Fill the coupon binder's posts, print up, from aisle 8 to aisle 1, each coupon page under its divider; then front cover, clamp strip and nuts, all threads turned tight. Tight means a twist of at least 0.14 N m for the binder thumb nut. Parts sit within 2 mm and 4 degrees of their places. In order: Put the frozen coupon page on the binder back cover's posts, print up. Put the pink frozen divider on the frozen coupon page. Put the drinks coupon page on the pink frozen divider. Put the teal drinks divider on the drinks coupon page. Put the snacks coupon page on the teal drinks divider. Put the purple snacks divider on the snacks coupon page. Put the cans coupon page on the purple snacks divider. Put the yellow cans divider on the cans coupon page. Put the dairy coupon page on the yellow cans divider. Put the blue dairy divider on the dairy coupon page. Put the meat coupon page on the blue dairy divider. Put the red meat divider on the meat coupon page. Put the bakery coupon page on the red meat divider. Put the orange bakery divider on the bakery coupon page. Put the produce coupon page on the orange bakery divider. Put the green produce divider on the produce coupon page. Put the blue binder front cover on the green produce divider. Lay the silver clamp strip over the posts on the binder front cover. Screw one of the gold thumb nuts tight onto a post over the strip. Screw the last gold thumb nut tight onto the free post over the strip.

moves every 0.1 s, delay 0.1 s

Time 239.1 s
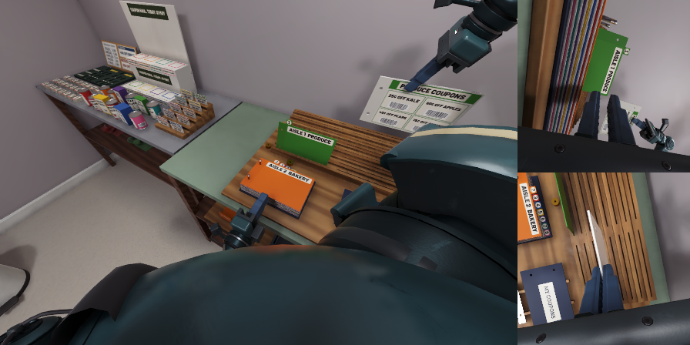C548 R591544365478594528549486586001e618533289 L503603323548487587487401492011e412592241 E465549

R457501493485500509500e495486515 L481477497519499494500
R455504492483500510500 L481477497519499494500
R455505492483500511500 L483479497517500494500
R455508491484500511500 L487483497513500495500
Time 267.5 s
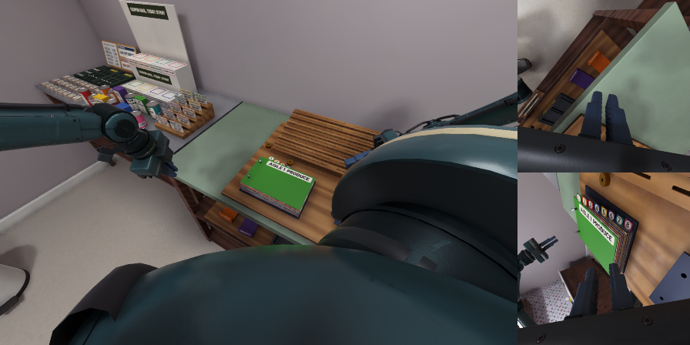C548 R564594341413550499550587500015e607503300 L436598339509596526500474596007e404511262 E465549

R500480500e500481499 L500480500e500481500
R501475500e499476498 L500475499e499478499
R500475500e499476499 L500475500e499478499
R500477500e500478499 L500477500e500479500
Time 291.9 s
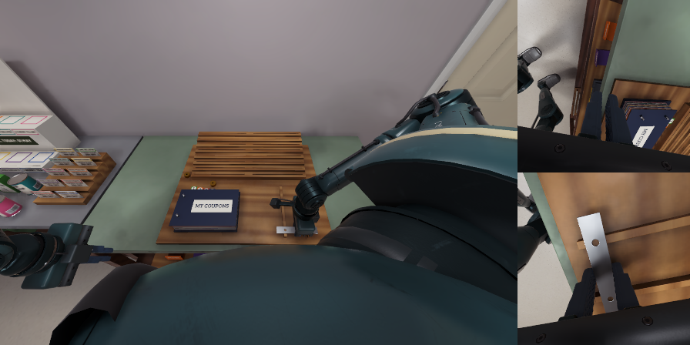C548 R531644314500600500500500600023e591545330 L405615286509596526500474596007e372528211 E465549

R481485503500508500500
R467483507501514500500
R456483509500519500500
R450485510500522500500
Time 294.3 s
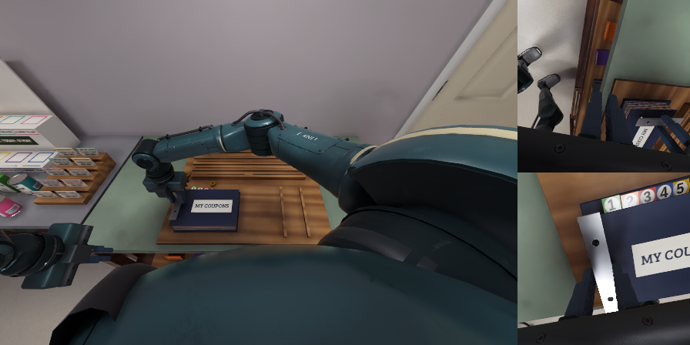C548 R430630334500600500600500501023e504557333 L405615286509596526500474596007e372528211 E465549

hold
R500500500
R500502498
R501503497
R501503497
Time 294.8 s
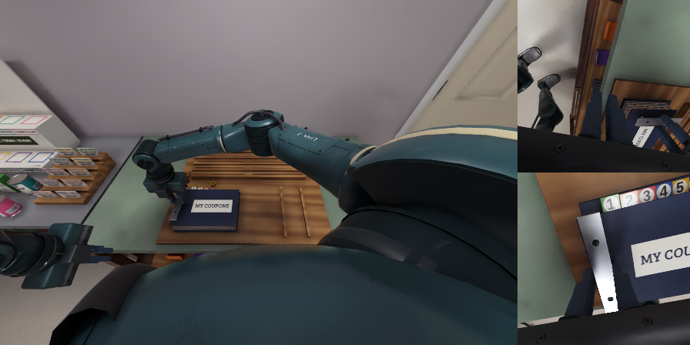C548 R430631333500600500600500501023e504557333 L405615286509596526500474596007e372528211 E465549

R501502498
hold
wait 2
R500501500
R500502500
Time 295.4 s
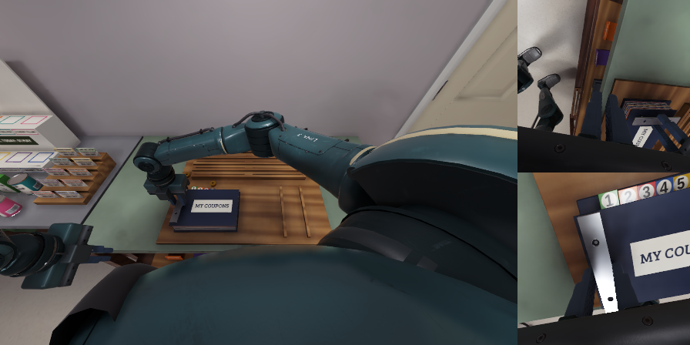C548 R430631332500600500600500501023e504558333 L405615286509596526500474596007e372528211 E465549

R500504500
R500505500
R500505500500501500500
R500505500
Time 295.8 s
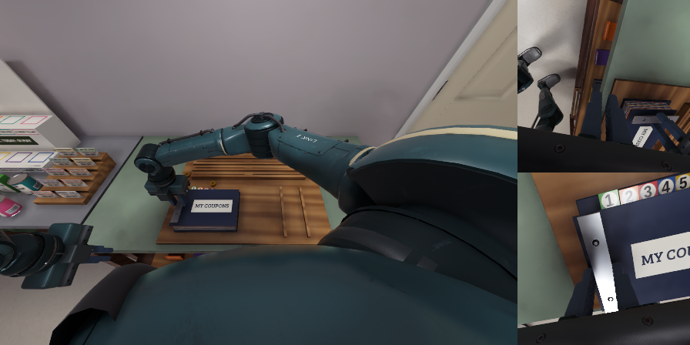C548 R430633332500600500600500500023e504559332 L405615286509596526500474596007e372528211 E465549

R500505500
R500504500
R500500500
hold
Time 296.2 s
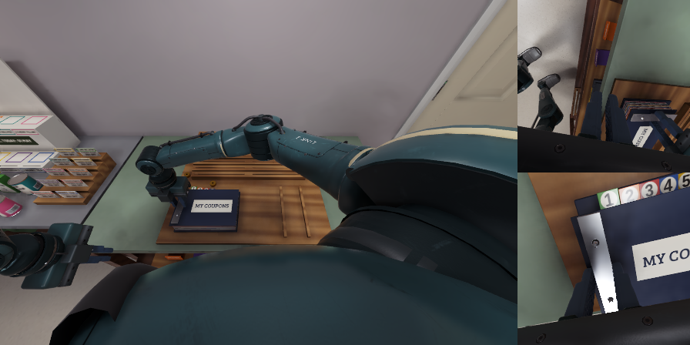C548 R430634333500600500600500500023e503559332 L405615286509596526500474596007e372528211 E465549

hold
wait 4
R500499500
R500499500500499500500
hold
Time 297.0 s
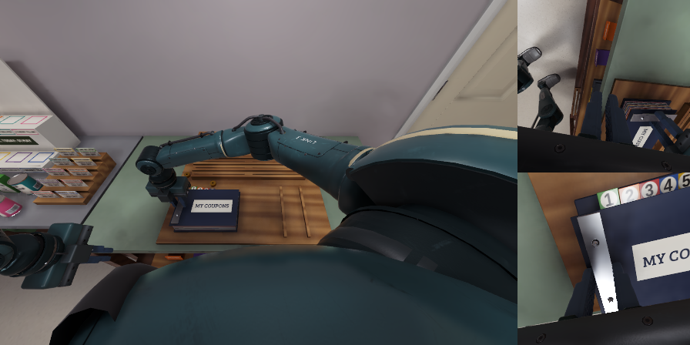C548 R430634332500600500600500501023e503559332 L405615286509596526500474596007e372528211 E465549

hold
R499501500
R499501499
R500501498
R501501499
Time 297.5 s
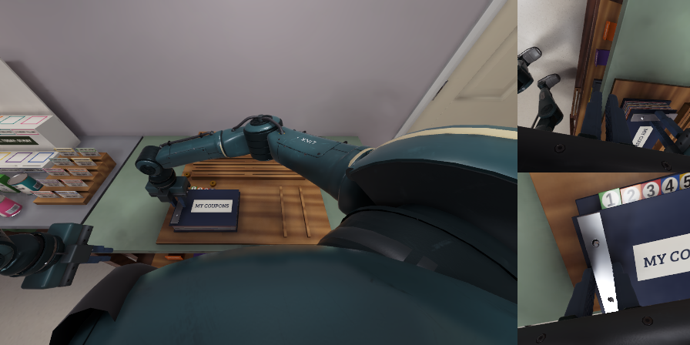C548 R430634332500600500600500501023e503559332 L405615286509596526500474596007e372528211 E465549

R502502500
R502502501
R500501502
hold
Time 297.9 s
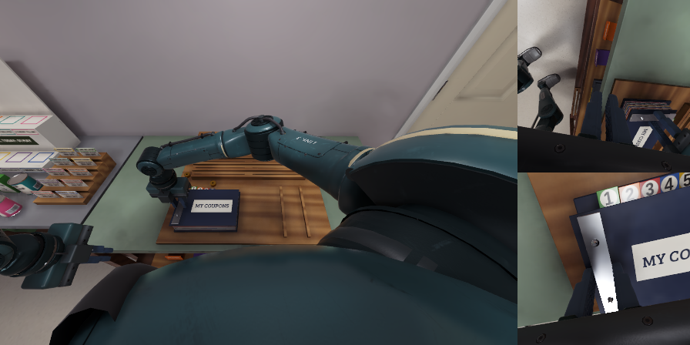C548 R430635332500600500600500501023e504560332 L405615286509596526500474597007e372528211 E465549

R499500500
hold
R500500499
hold
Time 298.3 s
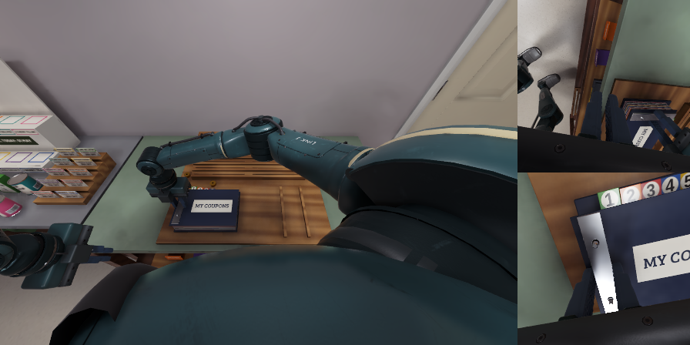C548 R430635332500600500600500501023e503560332 L405615286509596526500474596007e372528211 E465549

hold
hold
R500500500500500500517
hold
hold
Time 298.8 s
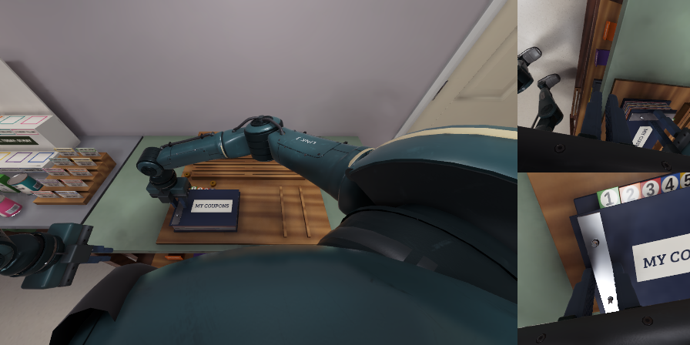C548 R430635332500600500600500501033e504560332 L405615286509596526500474596007e372528211 E465549

hold
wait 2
R500499500
R500496500
R501490502
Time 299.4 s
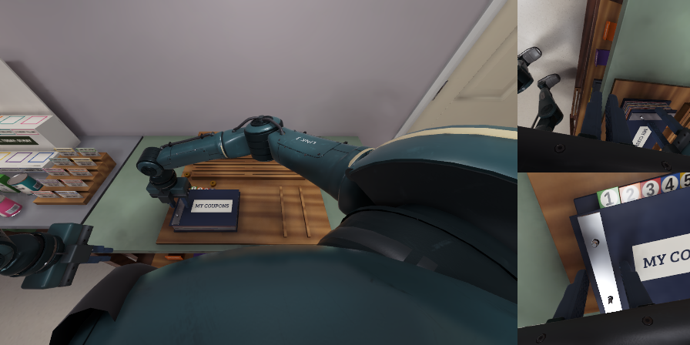C548 R430635332500600500600500501040e504560332 L405615286509596526500474596007e372528211 E465549

R502483504
R507481512
R514485523
R521492535
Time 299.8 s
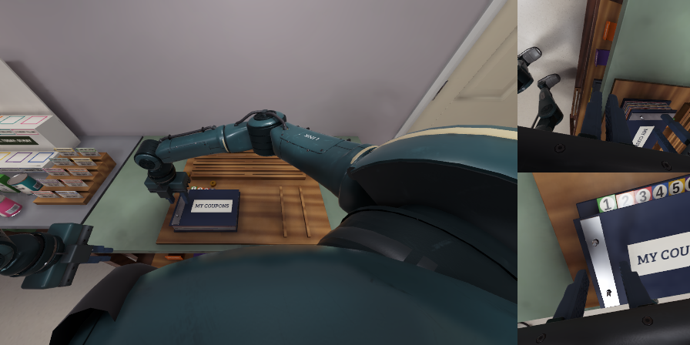C548 R432628336500600500600500501040e508556336 L405615286509596526500474596007e372528211 E465549

R525499542
R526504546e519496510
R527508546
R524512541500501499500
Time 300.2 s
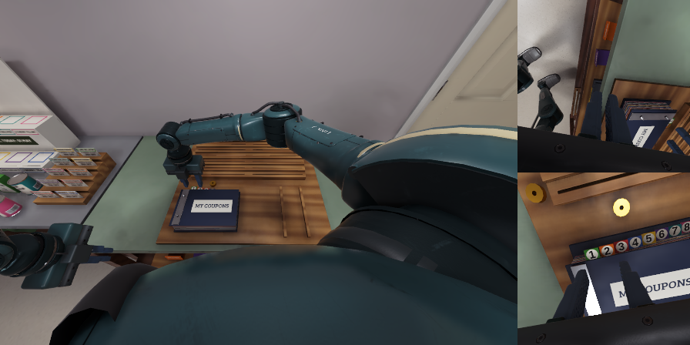C548 R443628354500600500600500501040e516555340 L405615286509596526500474596007e372528211 E465549

R520518533
R512520522500500500500
R506517511
R501511503
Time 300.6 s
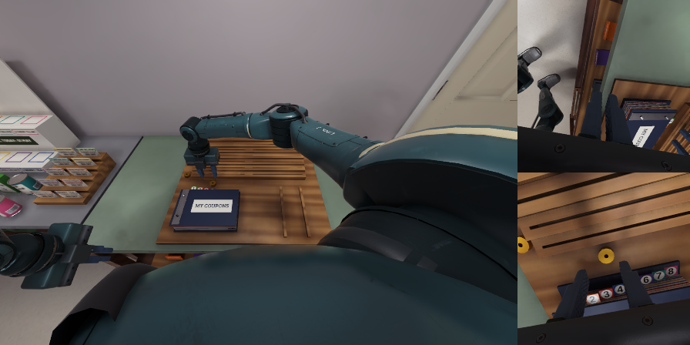C548 R450635366500600499600500500040e517559339 L405615286509596526500474596007e372528211 E465549

hold
hold
hold
R501504499
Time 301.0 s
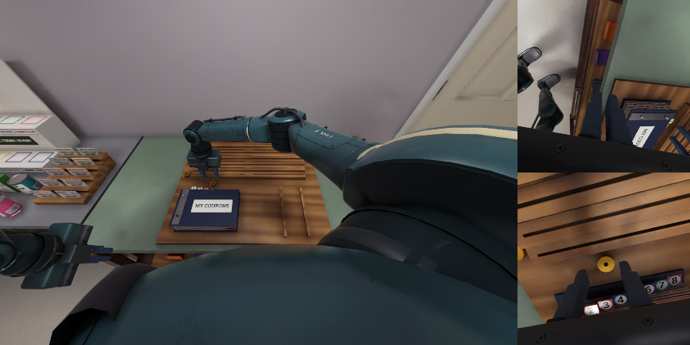C548 R450637366500600500600500500040e517559339 L405615286509596526500474596007e372528211 E465549

R501509498
R501515497
R501519497
R501520498
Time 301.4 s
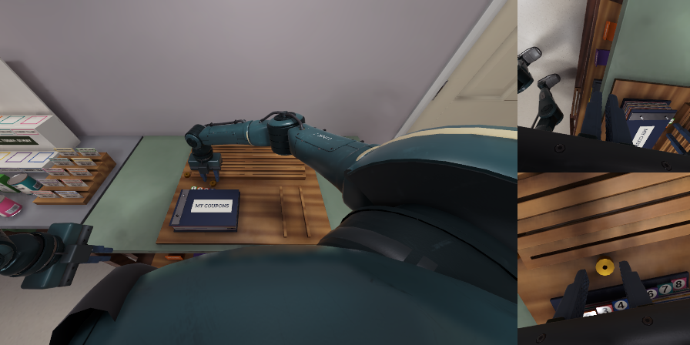C548 R451643365501600500600499500040e516562337 L405615286509596526500474596007e372528211 E465549

R500516499
R500510499
R500505500
hold
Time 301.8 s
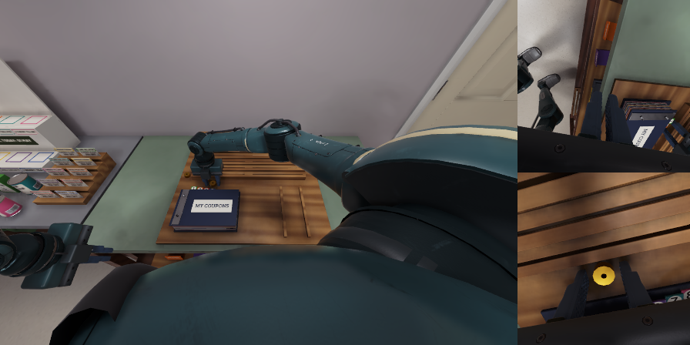C548 R451648365500600500600500500040e514565336 L405615286509596526500474596007e372528211 E465549

R500501500
hold
hold
R500501500500500500475
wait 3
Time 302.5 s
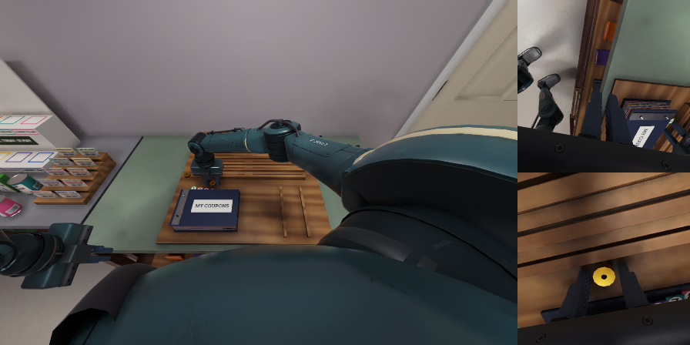C548 R451648365500600500600500500025e514565336 L405615286509596526500474596007e372528211 E465549

hold
hold
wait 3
R501499500
R501494500
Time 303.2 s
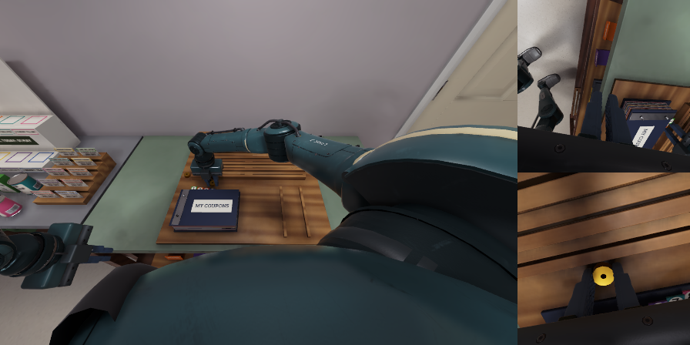C548 R451648365500600500600500500023e515565336 L405615286509596526500474596007e372528211 E465549

R500485500
R499475500e507485509
R499469500e508481510
R498468496500497500500
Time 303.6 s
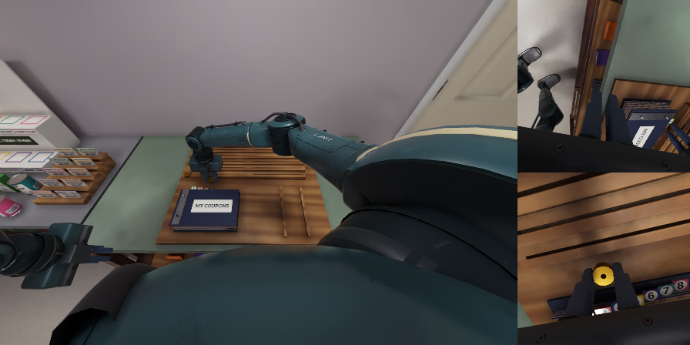C548 R451638365500600500600500500023e518560339 L405615286509596526500474596007e372528211 E465549

R495471488500492500500
R490476477500484500500
R484481465500476499500
R480486457500470499500
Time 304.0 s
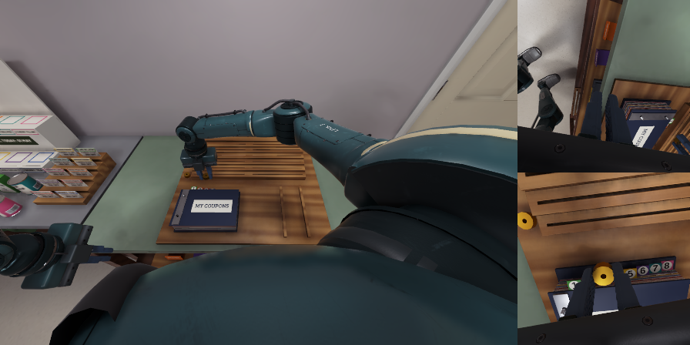C548 R447628356500600501598500522023e519555341 L405615286509596526500474597007e372528211 E465549

R478490452499467500500e484494496
R478492452499466500500
R477494451500466500500
R478497454500468500500
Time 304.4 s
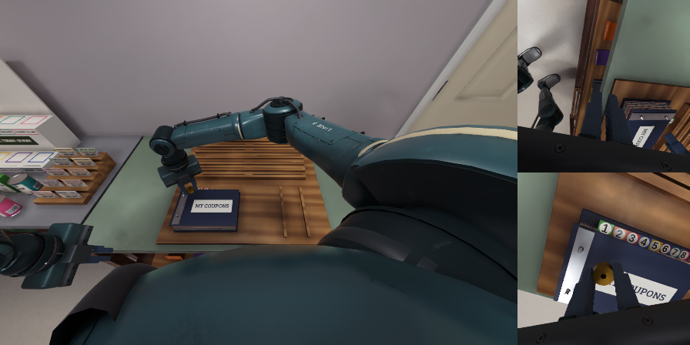C548 R437624336500600500575500566023e511553338 L405615286509596526500474597007e372528211 E465549

R481500460500471500500
R486502470499479500500
R492505482499488500500
R497505493500495500500
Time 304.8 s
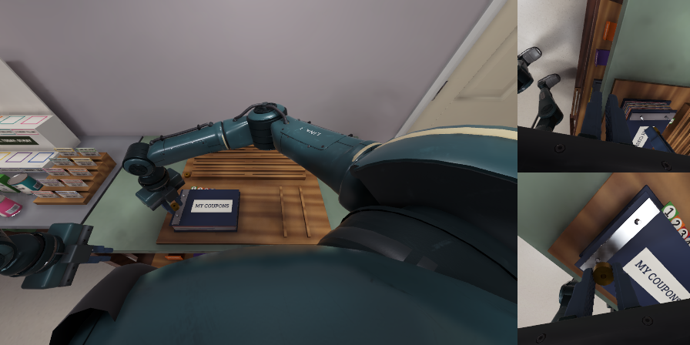C548 R431625323500600500551500586023e504554334 L405615286509596526500474596007e372528211 E465549

hold
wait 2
R499501500
R499502500
R499503500
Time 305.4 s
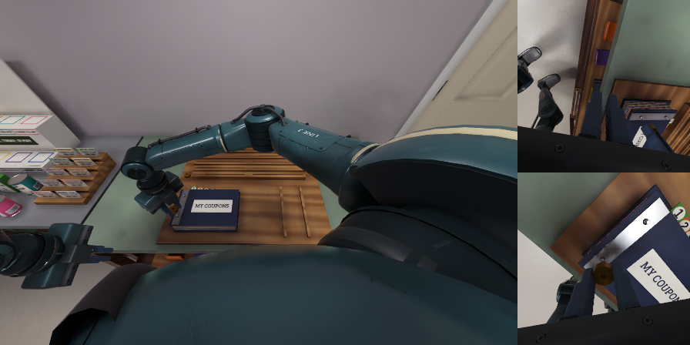C548 R431626322500600500550500587023e504555334 L405615286509596526500474596007e372528211 E465549

R499504500
R499505499
R500505499
R500505500
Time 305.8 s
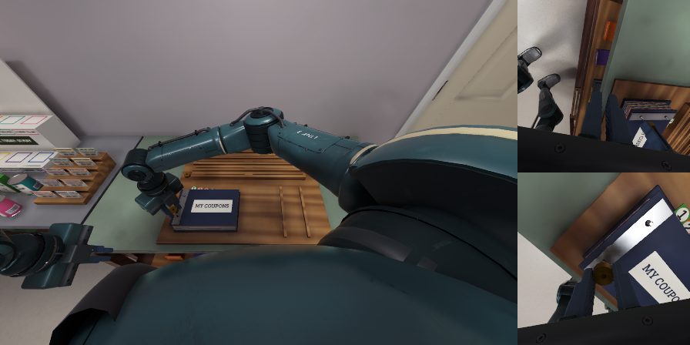C548 R430628322500600500550500587023e503556333 L405615286509596526500474596007e372528211 E465549

R500505500
R500505500
R500505500
R500506500e498500499
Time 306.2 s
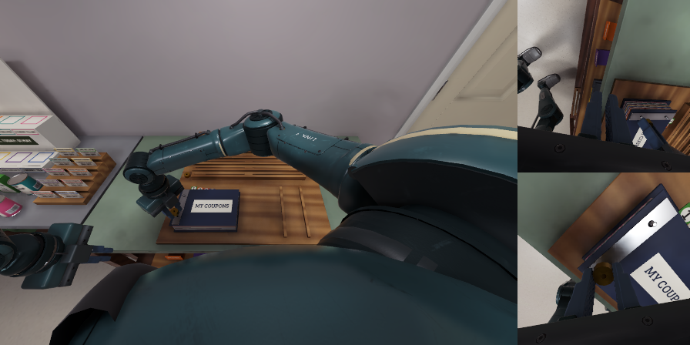C548 R430630322500600500550500587023e503557333 L405615286509596526500474596007e372528211 E465549

R500506500
R500504500
R500505500
R500505500
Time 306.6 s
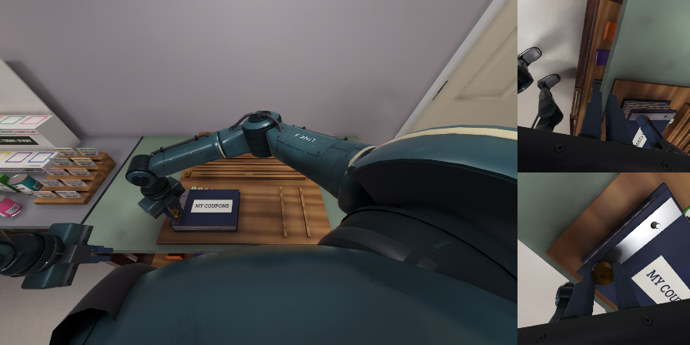C548 R430632322500600500550500587023e503558332 L405615286509596526500474596007e372528211 E465549

R500504500
R500503500
hold
R500500500
hold
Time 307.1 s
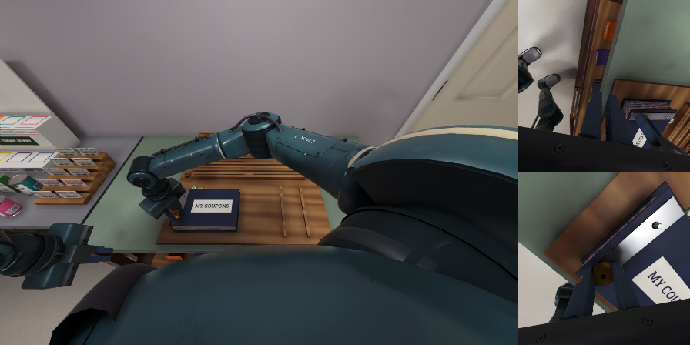C548 R430633322500600500550500587023e503558332 L405615286509596526500474596007e372528211 E465549

hold
hold
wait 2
R500500500500520500504
R500500500500540500500
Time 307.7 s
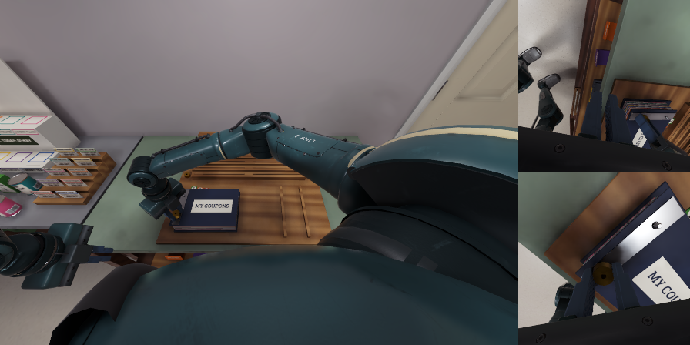C548 R430633322500600500559500581023e503558332 L405615286509596526500474596007e372528211 E465549

R500500500500549500500
R500500500501549500500e501503499
R500500501501549500500
R500500501501549500500
